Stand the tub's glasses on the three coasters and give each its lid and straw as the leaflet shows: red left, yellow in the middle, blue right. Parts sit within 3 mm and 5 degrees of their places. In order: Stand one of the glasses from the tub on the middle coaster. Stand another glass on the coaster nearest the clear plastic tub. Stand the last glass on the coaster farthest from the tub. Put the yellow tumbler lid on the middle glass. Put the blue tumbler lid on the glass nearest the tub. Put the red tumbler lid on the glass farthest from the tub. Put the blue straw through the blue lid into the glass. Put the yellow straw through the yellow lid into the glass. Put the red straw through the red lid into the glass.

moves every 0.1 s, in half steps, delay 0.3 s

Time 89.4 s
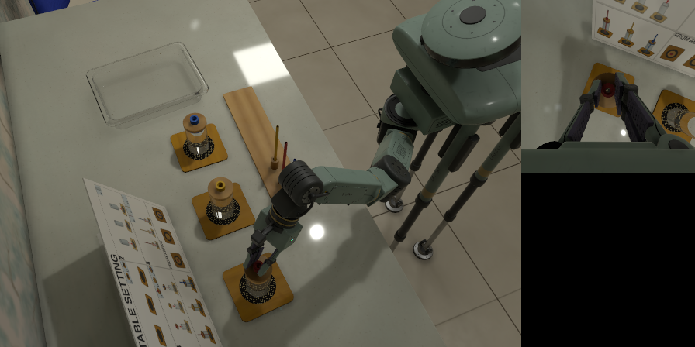C559 R504760347466588466429500570023e586762405

R501484502
R505470506501502502500
R514460519498508507500
R528462534493512515500
R542470554491516522500
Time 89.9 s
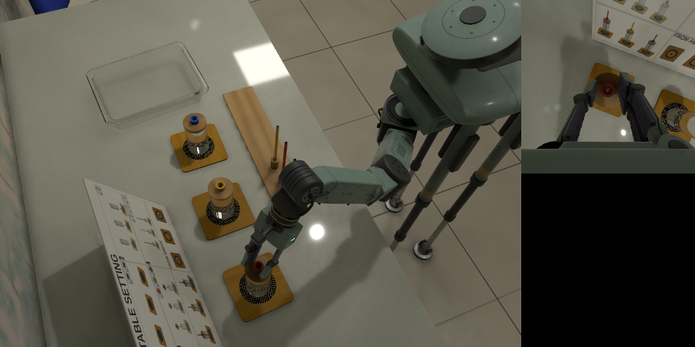C559 R504759347466588466429500570035e585761405

R553478568489518523500e614546446
R559484581488520524500
R561488587488520524492
R564492590489520523500
R562494594490520520500
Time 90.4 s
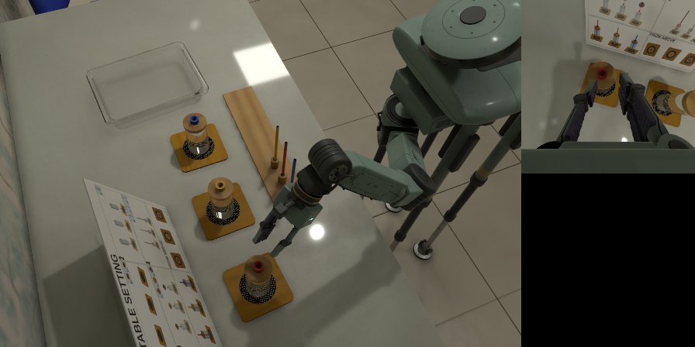C559 R512750358451580464437496578035e604765398

R560496595490520520500
R556496593491520519500
R557500597491520519500
R551500596490518517500e532546494
R542502594490518517500
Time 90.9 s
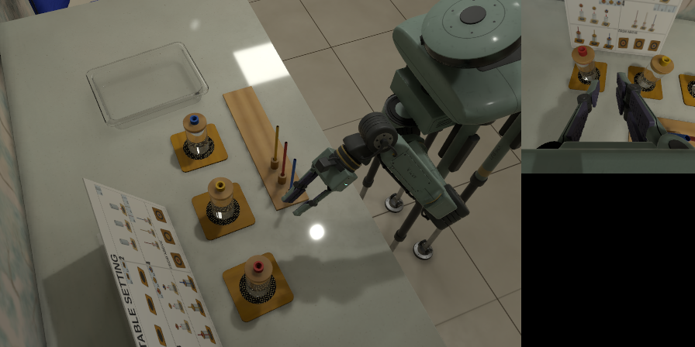C559 R528748382430563466452495588027e628778392

R530506587490518517500
R513510568490518517500
R493510545492516516500
R488508521494510509500
R494504509
